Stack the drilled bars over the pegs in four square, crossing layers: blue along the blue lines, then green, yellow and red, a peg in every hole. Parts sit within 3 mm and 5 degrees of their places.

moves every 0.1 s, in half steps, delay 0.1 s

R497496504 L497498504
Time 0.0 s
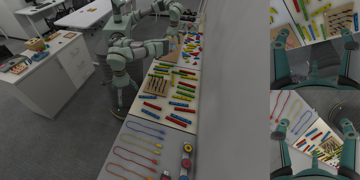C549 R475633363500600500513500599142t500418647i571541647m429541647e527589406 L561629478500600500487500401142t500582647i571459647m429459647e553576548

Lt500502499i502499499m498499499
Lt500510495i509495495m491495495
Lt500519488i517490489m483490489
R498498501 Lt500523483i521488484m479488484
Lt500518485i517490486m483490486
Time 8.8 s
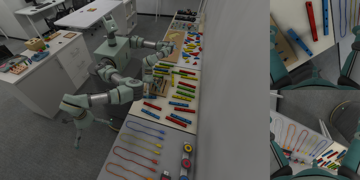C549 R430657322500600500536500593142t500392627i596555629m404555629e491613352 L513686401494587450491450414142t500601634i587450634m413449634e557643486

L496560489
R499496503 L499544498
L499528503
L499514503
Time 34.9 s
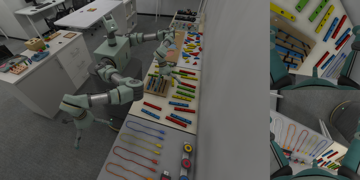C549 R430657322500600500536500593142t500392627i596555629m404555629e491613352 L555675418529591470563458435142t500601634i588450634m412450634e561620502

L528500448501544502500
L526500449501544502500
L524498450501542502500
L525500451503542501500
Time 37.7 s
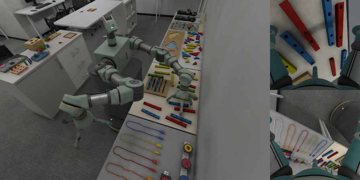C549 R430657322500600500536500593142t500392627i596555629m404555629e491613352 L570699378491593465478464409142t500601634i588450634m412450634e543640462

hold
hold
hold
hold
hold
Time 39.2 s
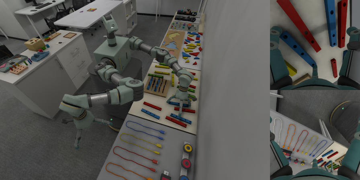C549 R430657322500600500536500593142t500392627i596555629m404555629e491613352 L570700379492593465478464409142t500589643i582454640m418454640e544641463

L498498508t500492503
Lt500503497i493502503m507502503
Lt500502498i488505506m512506506
Lt500499500i484508508m516508508
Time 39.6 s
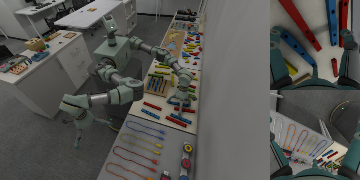C549 R430657322500600500536500593142t500392627i596555629m404555629e491613352 L570700379492593465478464409142t500584645i581454640m418454640e545641464

Lt500495502m516507508
Li484506507
hold
Lm516504506
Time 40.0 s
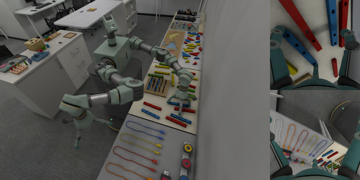C549 R430657322500600500536500593142t500392627i596555629m404555629e491613352 L570700379491593466478464409142t500580646i580459642m419459642e545640464

hold
L497492504
L497478504
L496456505
L495424507500496500500
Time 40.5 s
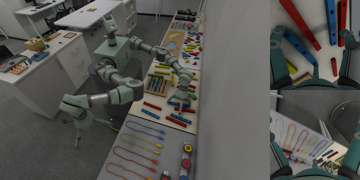C549 R430657322500600500536500593142t500392627i596555629m404555629e491613352 L570697379491593465478464409142t500580646i580459642m420459642e545639464

L493402516500490500500
L490400526500478500500
L486414540500468500500
L484438548500462500500
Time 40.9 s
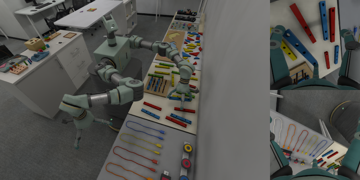C549 R430657322500600500536500593142t500392627i596555629m404555629e491613352 L569680383496593465489465407142t500580646i580459642m420459642e549628471

L483458551500458500500
L481478552500456500500
L482486554500454500500
L481494556500456500500
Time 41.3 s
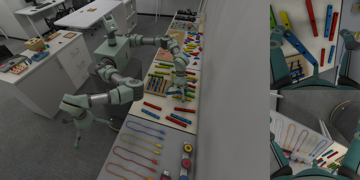C549 R430657322500600500536500593142t500392627i596555629m404555629e491613352 L566675392506593465515464408142t500580646i580459642m420459642e555622483

L481496556498456501500
L480498557499456503500
L480498557501454502500
L481498559501454502500
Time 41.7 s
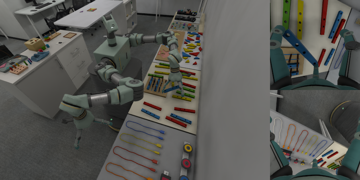C549 R430657322500600500536500593142t500392627i596555629m404555629e491613352 L563675402515593467540464416142t500580646i580459642m420459642e558619492

L482498561500456500500e509494532
L480498562500456500500
L478498563501456502500
L478500563501456502500
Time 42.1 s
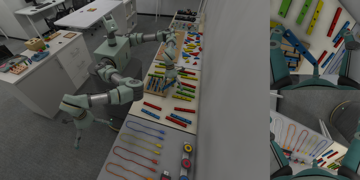C549 R430657322500600500536500593142t500392627i596555629m404555629e491613352 L560675413524593473562464430142t500580646i580459642m420459642e559617498

L476502564501456502500
L476502564500456500500
L475504562500456500500
L476506559500458500500
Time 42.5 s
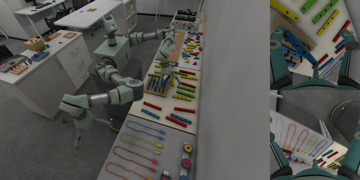C549 R430657322500600500536500593142t500392627i596555629m404555629e491613352 L555676426531593481581464453142t500580646i580459642m420459642e560615503

L479508553501464502500
L484506541501474502500
L490506526503484501500
L494502515502492499500
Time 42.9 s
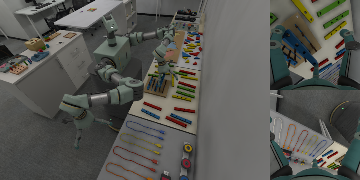C549 R430657322500600500536500593142t500392627i596555629m404555629e491613352 L553678433533594487587465466142t500580646i580459642m420459642e560615505

hold
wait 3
L498498501
L500498500
hold
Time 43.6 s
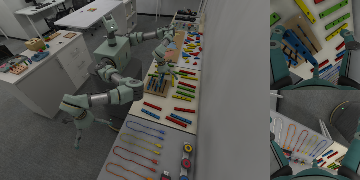C549 R430657322500600500536500593142t500392627i596555629m404555629e491613352 L553678433533594487587465467142t500580646i580459642m420459642e560614505

hold
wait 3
L499510503499500503500
L497520504500498504500
L497526504
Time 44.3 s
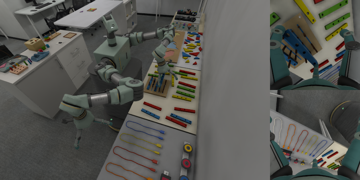C549 R430657322500600500536500593142t500392627i596555629m404555629e491613352 L553679433532594487588465467142t500580646i580459642m420459642e560616505

L499524503
L498528501
L497536502
L497548504
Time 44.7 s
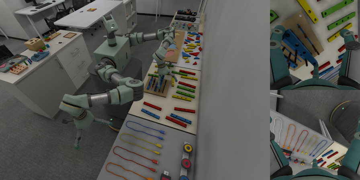C549 R430657322500600500536500593142t500392627i596555629m404555629e491613352 L553684433531594488588466467142t500580646i580459642m420459642e561620504

L499554503
L499552503
L498540501
L499522503
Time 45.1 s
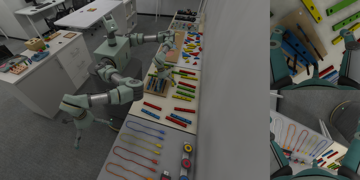C549 R430657322500600500536500593142t500392627i596555629m404555629e491613352 L553694433531594488588467467142t500580646i580459642m420459642e562627503

L499508503
hold
hold
hold
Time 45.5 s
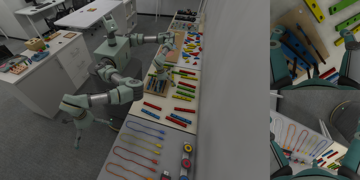C549 R430657322500600500536500593142t500392627i596555629m404555629e491613352 L553696433531594488588466467142t500580646i580460642m420459642e562627503

Lt500501500i486505506m514505506
L501498502t500507497i492501503m508501503
L503498501t500515492i502495497m498495497
Lt500519489i508492493m493492493
L503498501t500514491i508491493m493492493
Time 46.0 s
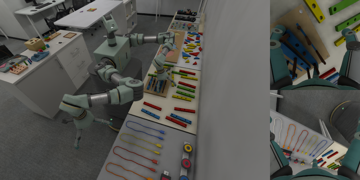C549 R430657322500600500536500593142t500392627i596555629m404555629e491613352 L553696433531594488588466467142t500590641i582458640m418457640e562627503

L501496502i506492494m494493494
L501486502i502496497m498496497
L499470503i500498499m500498499
L499444503i499500500
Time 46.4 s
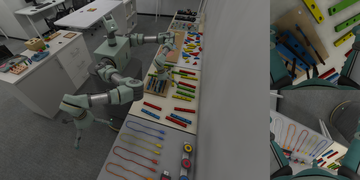C549 R430657322500600500536500593142t500392627i596555629m404555629e491613352 L553695433531594488588466467142t500601634i588449634m413450634e562626503

L497424504m499500500
L497414502
L495420503
L495436503
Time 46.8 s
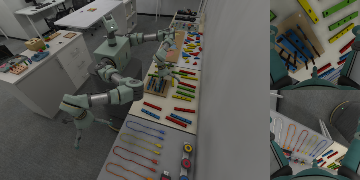C549 R430657322500600500536500593142t500392627i596555629m404555629e491613352 L553681433531594488588466467142t500601634i587450634m412449634e561617505

L496456505
L497476504
hold
hold
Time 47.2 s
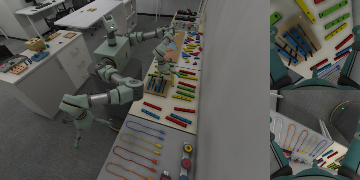C549 R430657322500600500536500593142t500392627i596555629m404555629e491613352 L553675433531594488588466467142t500601634i587450634m412449634e560613505

hold
B500499500
B500491500
B500478500
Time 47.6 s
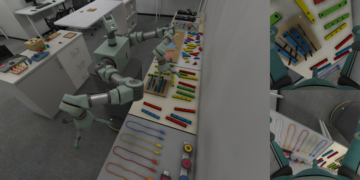C549 R430657321500600500536500593142t500392627i596555629m404555629e490613350 L553675432531594488588466468142t500601634i587450634m412449634e559613504

B499468500
B499467499
B499476499
hold
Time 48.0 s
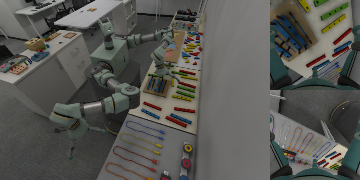C549 R424658307500600501536499593142t500392627i596555629m404555629e485613339 L547675418532594489588466467142t500601634i587450634m412449634e554613492

hold
hold
hold
hold
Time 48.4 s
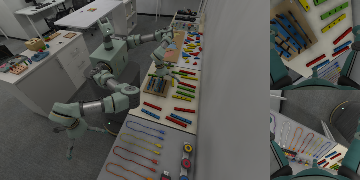C549 R426656311500600499536501593142t500392627i596555629m404555629e486613340 L548675422531594487589466468142t500601634i587450634m412449634e555613493

hold
hold
hold
hold
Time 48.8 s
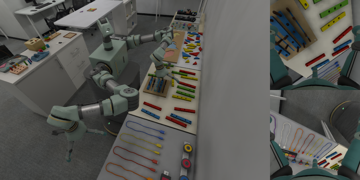C549 R424657309500600501536500593142t500392627i596555629m404555629e485613339 L547675419531594488588466467142t500601634i587450634m412449634e554613492

hold
hold
hold
L495498491500508500500
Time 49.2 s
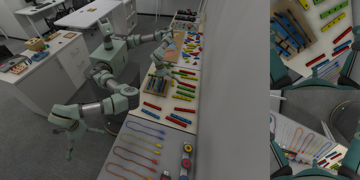C549 R425657309500600500536500593142t500392627i596555629m404555629e485613339 L547675420531594488588466467142t500601634i587450634m412449634e554613492

L491500484500516500500
L487500473500524500500
L484502463499530498500
L479502454499536498500
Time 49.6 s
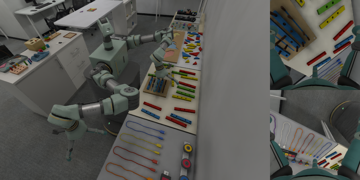C549 R425657309500600500536500593142t500392627i596555629m404555629e485613339 L546676415530594484583466456142t500601634i587450634m412449634e554614490

L476502449499542498500
L473502448500544500500
L473502448498544501500
L472504449498544501500
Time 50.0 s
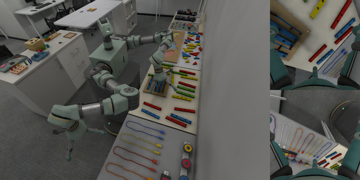C549 R425657309500600500536500593142t500392627i596555629m404555629e485613339 L541676405525594477568466435142t500601634i587450634m412449634e553615484

L472504449497544499500
L472504449499546498500
L470502450499546498500
L470502450498544501500
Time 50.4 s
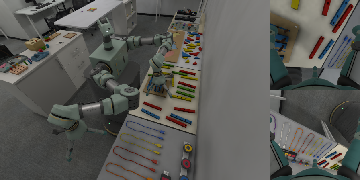C549 R425657309500600500536500593142t500392627i596555629m404555629e485613339 L535678394516594470544466417142t500601634i587450634m412449634e552617478

L469504453498544501500
L470504455498544501500
L468504456497544499500
L468504456497544499500
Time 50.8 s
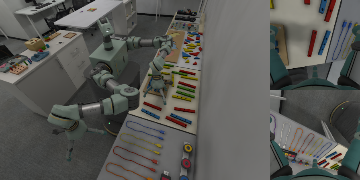C549 R425657309500600500536500593142t500392627i596555629m404555629e485613339 L529679385507594466519465408142t500601634i587450634m412449634e550620472

L467504457499544498500
L468504459500544500500
L467504461500544500500
L469506462498544501500
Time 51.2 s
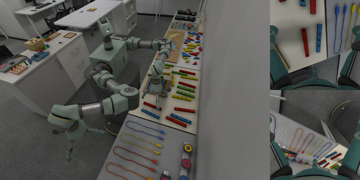C549 R425657309500600500536500593142t500392627i596555629m404555629e485613339 L524680377498594465496465406142t500601634i587450634m412449634e547622465

L468506463497546499500
L468506463497546499500
L469506465497544499500
L471506468498540501500
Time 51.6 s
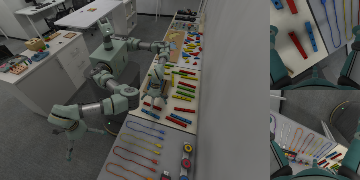C549 R425657309500600500536500593142t500392627i596555629m404555629e485613339 L517682369487593467466464413142t500601634i587450634m412449634e543625458

L474506474498536501500
L480504481500528500500
L486502487500520500500
hold
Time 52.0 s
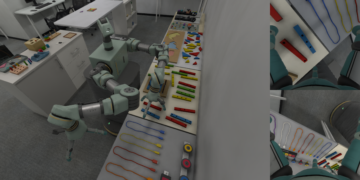C549 R425657309500600500536500593142t500392627i596555629m404555629e485613339 L514683365482593469453464420142t500601634i587450634m412449634e540627453

hold
hold
L493506495
L488518486
L481542479
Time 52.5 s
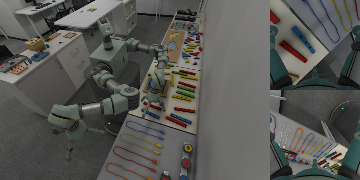C549 R425657309500600500536500593142t500392627i596555629m404555629e485613339 L513684364481593470452464420142t500601634i587450634m412449634e539628451

L483560478499500498500
L487566485
L492558493
L497544499
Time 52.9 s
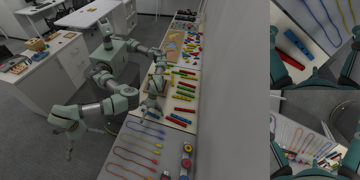C549 R425657309500600500536500593142t500392627i596555629m404555629e485613339 L511695360481593470451464420142t500601634i587450634m412450634e536635447

L499528503
L499514503
hold
hold
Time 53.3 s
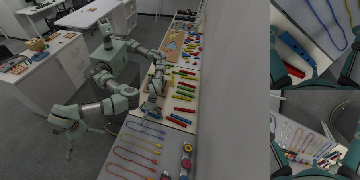C549 R425657309500600500536500593142t500392627i596555629m404555629e485613339 L511700360481593469451464420142t500601634i587450634m412450634e536638447

hold
L498496505t500496503i496502503m503502502
Lt500488509i489506509m510506508
L501496506
Lt500489508i490506508m511506509
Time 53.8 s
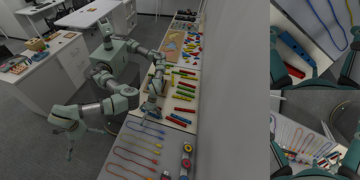C549 R425657309500600500536500593142t500392627i596555629m404555629e485613339 L511700360482593469451464420142t500593640i582453639m417453638e536638447

L501498506t500490505i501499499m500499499
Lt500490503
Lt500502498i492503504m509503504
Lt500502499i487507507m514507508
